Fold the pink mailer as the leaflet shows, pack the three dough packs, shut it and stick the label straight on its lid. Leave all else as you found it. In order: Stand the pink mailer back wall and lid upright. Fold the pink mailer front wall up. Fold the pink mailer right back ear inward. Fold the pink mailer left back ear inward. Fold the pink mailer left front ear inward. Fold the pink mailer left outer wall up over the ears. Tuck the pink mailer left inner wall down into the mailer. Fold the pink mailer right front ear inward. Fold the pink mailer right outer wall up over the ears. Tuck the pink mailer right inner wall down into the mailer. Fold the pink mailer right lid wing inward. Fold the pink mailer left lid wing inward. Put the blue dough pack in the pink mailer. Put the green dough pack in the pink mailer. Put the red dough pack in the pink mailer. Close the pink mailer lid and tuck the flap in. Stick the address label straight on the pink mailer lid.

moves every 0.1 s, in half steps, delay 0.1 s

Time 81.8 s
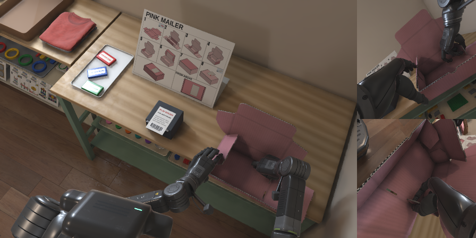C558 R589790368535593507422524558024t510529624i519541616m506595621r490539603l472574609e571743281 L532772369533583545452556432094t516508624i522398625m504399625r487398621l472401605e429766321

L509504513508504495500t499491500i499510500m500509500r500510500l500510504
L514506521517508491500t500488500i499512500m500512500r500513500l500510504
L514508521523514488500t500490500i500511500m500505500r500505500l500503501
L511508517523518488500t500496500i500506500m500505500r500504500l500502501
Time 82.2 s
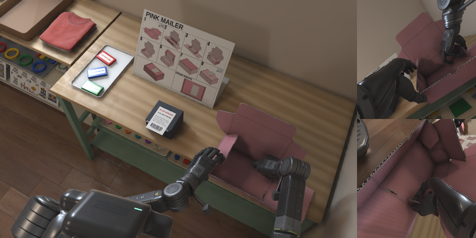C558 R589790368535593507422524558024t510529624i519541616m506595621r490539603l472574609e571743281 L534772371537579549452561437077t515499625i521406625m504408625r488408621l473409608e427766321

L511510513516524495500t500499500i501501500m500501500r500505500l500503501
L513510513506524504500t500494500i501502500m500502500l500504501
L511506511502516506500t500492500i501503500m500502500l500503500
Lt500492500i501504500m500503500r500503500l500503500
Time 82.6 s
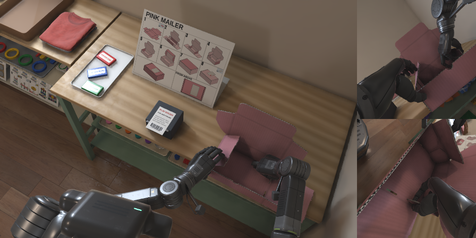C558 R589790368535593507422524558024t510529624i519541616m506595621r490539603l472574609e571743281 L536773373547572551447570452070t515496624i520411625m504412625r488414621l473412610e422764326

Lt500493500i500504501m500504500r500504500l500503500
Lt500493500i500505501l500503500
Lt500493500m500502500r500503500
Lt500493500i500505500l500501500
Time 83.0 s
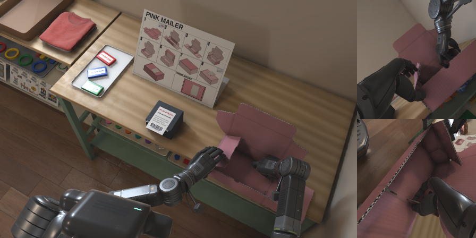C558 R589790368535593507422524558024t510529624i519541616m506595621r490539603l472574609e571743281 L536774373548572550445569453063t515492624i520413626m504416625r488418621l473416609e422764327

L506502504498502502500t500494500m500501500
R503532492494498504500 L510508505495514510500t500496500i501503500
R505532490494498506500 L512512505493522518500t500497500
L514516507488522525500t501498500i501501500m500499500
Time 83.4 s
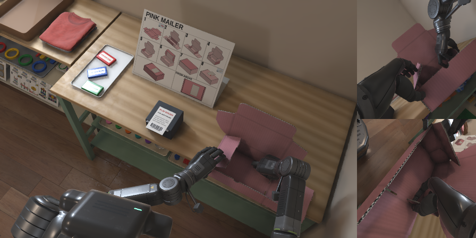C558 R589791368534594508422524558024t510529624i519541615m506595621r490539603l472574609e571743281 L537774373548574547442567454061t514492624i520414626m504417625r488420621l473417609e422763330

L511520509484518529500t500499500
Ri501494496m497496503 L503518508484520525500
Ri501493495m496494504 L494514506487526517500t499500500
R505530492i502492494m495494504 L484510503491532509500
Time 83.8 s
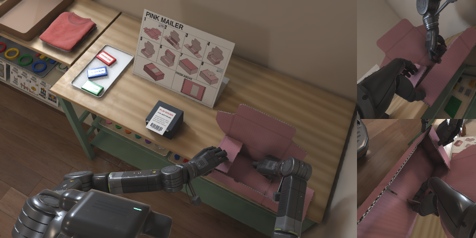C558 R589791368533594508421522557024t510529625i519541615m505595621r490539603l472574609e571743281 L538777373540585533425551458061t516491624i521414625m504416625r488420621l473417609e422754345

Rm497493504 L478508500492538505500m500502500r500501500l500502500
Rm499495503 L476506500492540503500t500502500i500499500m501500500r500493500l500493500
Rm503498503 L480506503494540502500
R502502500500500500500 L510500501502488500500e509520481
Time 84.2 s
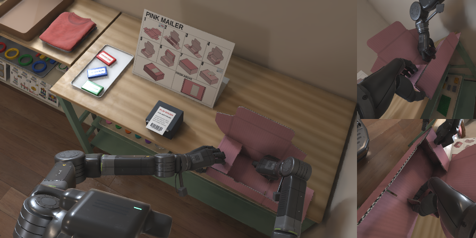C558 R588791368532594509420521556021t510528625i519541615m501589622r490538603l472574609e571743281 L534778373543588518415547476064t515492624i521413625m503412625r488419622l473416610e414742357

R502502500 Li500501500e521552455
Rm503511500r500497498 L512500495500482500500m500502500r500499500
Rm503515500r501496496 Li500501500
Rm503515499 Li500501500
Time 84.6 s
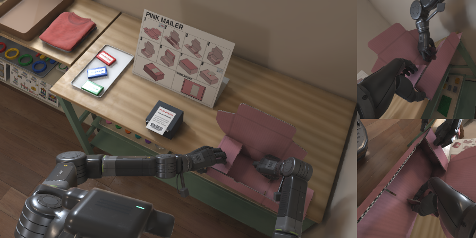C558 R589790368531594510420521557022t511528625i520540615m504590625r490538604l472574609e571743280 L535778373542588521416547472066t515493624i521412625m505412625r488413621l473412609e416745355

Rm503515499
R500514496496500500500m501515499r501495495 L496504502498512502500i500502500m499502500
R503524492494502500500t501516496m500514499 L490506505496528502500
R503532488490502499500 L485506509494538502500m500503500
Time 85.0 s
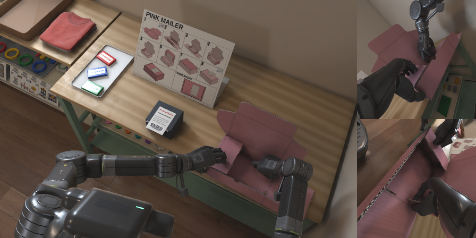C558 R589790368532594510420521557025t511528625i520540614m506597623r490539604l472574609e572742281 L535778373543588520415547474066t515493624i521412625m504412625r488412621l473412609e415743356

R503538486488502499500m498501502 L487506511492540501500
R505540486m498497503 L493506514494538502500
Rm499494504 L501506516494534502500m501504500
Rm501494504 L508506521496534500500
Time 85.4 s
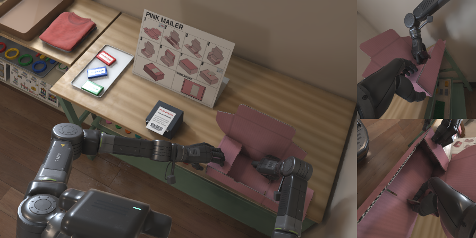C558 R588791368531595508420521557025t510528625i520540614m503596622r490538603l472574609e571742281 L533779374546588504412547496066t515493624i521413625m504411625r488412621l473412609e416722371

Rm503494504 L512506525496536500500e598388529
Rm505494504 L516506529498538502500m500503501e600424509
L524506526498538502500e595466495
L528506526498540500500i500499500e589498485
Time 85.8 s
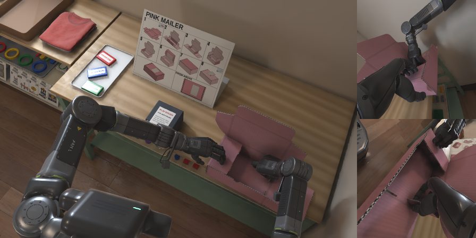C558 R588791368530595509420520557024t510528625i520540615m503594622r490537603l472574609e571743281 L534779378548587491414549517064t515493624i521414625m505413625r488412621l473412609e433701378

L530508524498540500500m499502501e584528476
L529510516502532506500m499501501e572532473
L528516500507520517500e556516478
L525522492508508521500m499501500e539504485
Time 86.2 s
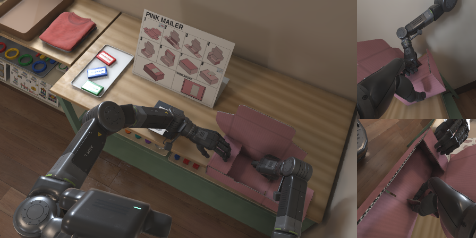C558 R588791369530595509420520557024t510528625i520540614m504594623r490537603l472574609e571743281 L539779383545587479422550538065t515493624i521413625m504414626r488412621l473412609e449703374

L517532491510502521500e527506490
L508528497509500517500e517506493
L504516498
Lm500501500
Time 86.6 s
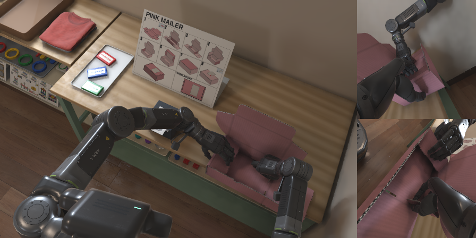C558 R588791369530595509420520557024t510528625i520540614m504594623r490537603l472574609e571742281 L541784382533593483418537544065t515493624i521413625m503414626r488412621l473412609e455704371

Lm501500500
hold
L502500500503500508500t500494500i500506500r500506500l499503500
L498498502509502519500t500488500i500511500r500511500l499508500e510472501
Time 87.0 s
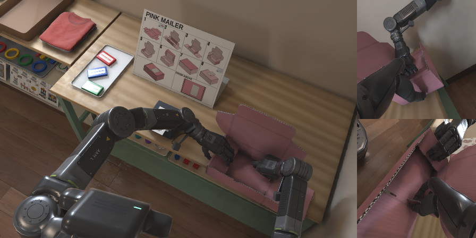C558 R588791369530595509420520557024t510528625i520540614m504594623r490537603l472574609e571742281 L541785382532593483418536544065t515493624i521413625m504413625r488412621l473412609e455704371

L498500504514502527500t500488500i500499500r500512500l499508499
L500508502516500529500t500489500i500496500r500512500e524472496
L504516502514500525500t500498500i500504500m500502500r500501500l500499499e525486490
L504520502512500523500t500497500e525494486
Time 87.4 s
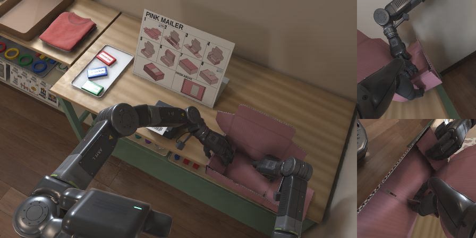C558 R588791369530595509420520557024t510528625i520540614m504594623r490537603l472574609e571743281 L540785383516598491414519547052t515482624i521414625m504414626r488422622l472421609e458698371

L502518502510500521500t500497499i500508499m500504499r500499500l500500501e527494486
L502516502509500517500t500496499i500506499m500504499r500501500l500503500e521498488
L502514500507500513500t500496499i500505500m500504500l500504500e517502491
R502500500500500500500 L502498500498500498500t500497499i500504500m500503500r500501500e496498502
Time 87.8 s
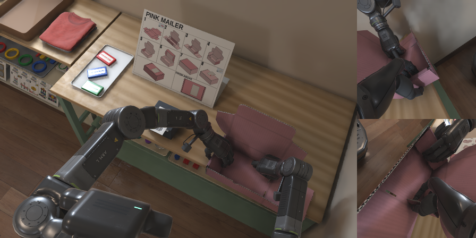C558 R588791369530595509420520557024t510528625i520540614m504594623r490537603l472574609e571743281 L539789383502600499412503548043t515478624i521422625m504418625r488422622l472421610e463698369

Lt500497500i500504500r500501500l500502500
Rm499509501 Lt500496500i500504500m500502500l500502500
R500504498m495515499 Lt501494500i500505500m500502500r500501500
Rm493515499 Lt501492499i500506500m500503500r500502500l500502500
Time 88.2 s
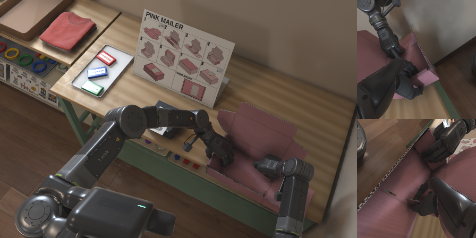C558 R589790369529595510420518557022t511528625i520540614m506590626r490538603l472574609e572743280 L540789384503600498412504548039t515477624i521424625m504421625r488423622l473424609e463697369

R498506498m492514498 Lt501490498i500507499m500503500l500502500
R501520492494500498500m495514498 L498500496502500502500t501488498i500508499m500504500r500502500l500503500
R503534484488502495500m501511499 L498502496504500504500t501487497i500508499m500504500r500502500
R503538482488502495500 L500500496504500504500t502486497i500508499r500502499l500502500
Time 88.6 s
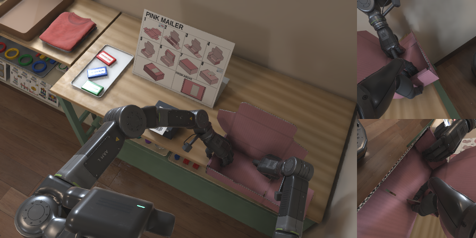C558 R589790369530595510420520557029t511528625i520539614m498604624r490538603l472574609e572743281 L539789384503600498412503547033t515474624i521428625m504425625r488425622l473427609e463697369

Rm508493503 Lt503485496i500508498m500504499r500502499l500503500
Rm508493504 L502500496500500502500t503484495i499508498m500504499r500502500
Lt503483495l500502500
L504498496i500507499m500502500l500502500
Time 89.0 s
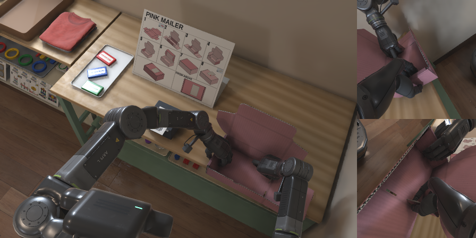C558 R589791369531595510421520557029t511528625i520539614m498604623r490538603l472574609e572743280 L539789384501600500412500547024t515470623i521433624m504430624r488428621l473430609e464696369

Rm507494504 Lt502488497i500504499r500502500
L504500496t503484495i500507499m500501500
L502508498t503481494i499508498m500502500r500503500e494512500
L498514500t503478493i500510498m500503500l500501500e490522503
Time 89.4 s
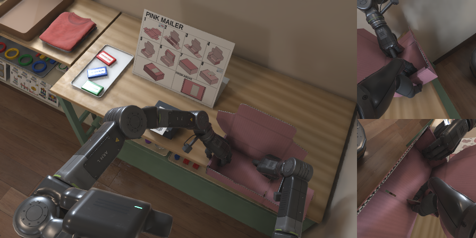C558 R589790369530595510421519558028t511527625i520539614m498603624r490537603l472574609e572743280 L538789384500600500412500547022t515469623i521434625m504431624r488430621l473432609e464696369

L496512500498502498500t503478492i500511497m500503499r500503499e486524505
L496510500496506496500t503478492i500512497m500504499r500503499l500502500
L496510500496506494500t504477491i499513496l500501500
L494508500496506494500i499514496m500505498
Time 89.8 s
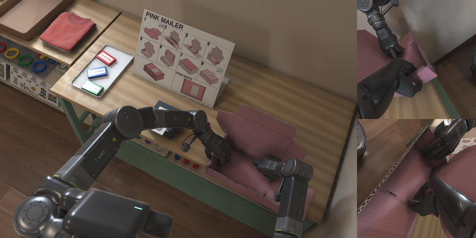C558 R589790369530595511421519558029t511527625i520539614m498603624r490538603l472574609e572743280 L538790384503600499413504549020t515467623i521433625m504432624r488432621l473433609e461700369

L494508502494506494500t503477491i499515496e486526503
L494506502494508494500t503476491i500516495m500506498r500503500l500501500e486528501
L494504502496508494500i500517495
L496504500496506496500t503477490i500518494m500507498r500503499
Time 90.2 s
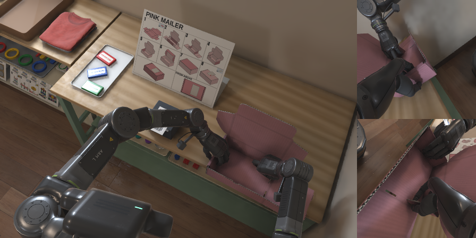C558 R589790369530595511421519558029t511527625i520539614m498603624r490538603l472574609e572743280 L537790385508600496415509553014t516463622i521434625m504433624r487433621l473434609e458703370

L496502500494506496500t503477490i499519494m500507498r500504499l500502500e490522497
L496500498494506496500
Lt502480491i499516495l500502500
Li499518493m500504499r500501500l500502500
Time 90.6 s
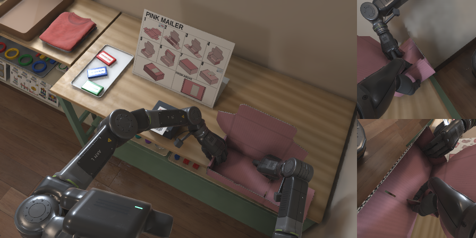C558 R589790369530595511421519558028t511527625i520539614m499602624r490537603l472574609e572743280 L536790385512599492418514555004t516457621i521438624m504438623r487438620l473436609e457707370

Lt502479490i499519493m500505499r500501500l500502500
L500500500l500502500
Lm501506499r500502500
Lt503478490i501520493m501506498l500502500
hold
Li500521492m500507497r500502500l500502499
R503532484 Lt502477488m500508497l500503499
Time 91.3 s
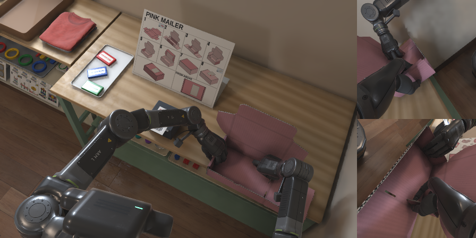C558 R589790369530595511421519558028t511527625i520539614m499602624r490537603l472574609e572743280 L536790385512599492418514555003t516457622i522439625m505439624r487439621l473439610e457707370

R503524482
R503520484 Lm500507497r501503499l500501500
hold
hold
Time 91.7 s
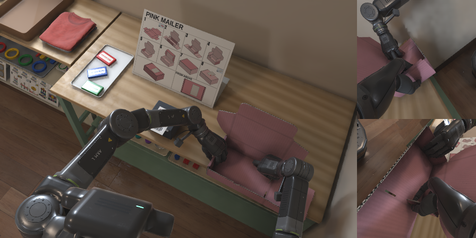C558 R589790368531595509421520558029t511527625i520539614m499603625r490538603l472574609e572743280 L536790385512599492418514555003t517457622i522439625m504439624r488440621l473439609e457707370

hold
B500506500
Lt501477489 B499519500
B498536500
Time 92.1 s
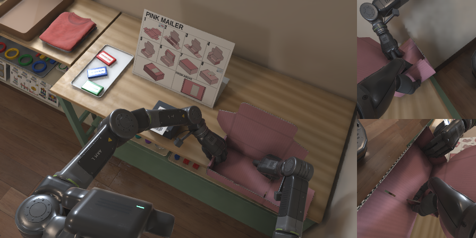C558 R589790369530595509421520558028t511527625i520539614m499602625r490537603l472574609e571743281 L536790385511599492418514556003t516457622i522439625m504439624r488439621l473439609e456707370

Rm506499501r501496496 L483502509500500498500 B497548501
Rm507499500r501496495l500500501 L481502511 B497553502
Rr501495494 Lt500478489i498522491m501509496l501502499 B497549501
Rm507498502r501495493l501500501 B498540500
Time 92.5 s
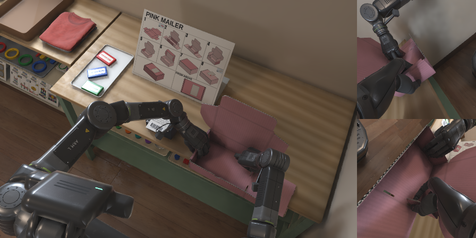C558 R569790377532595508421521558028t512527625i520539614m501600624r491535601l473574609e555743288 L517790393513599491418515556003t516457622i522439626m504439624r488439621l473439609e440708378

R511524487492498497500m507498503r501495494 B499523500
Rm507496503
Ll500501500
R511524487
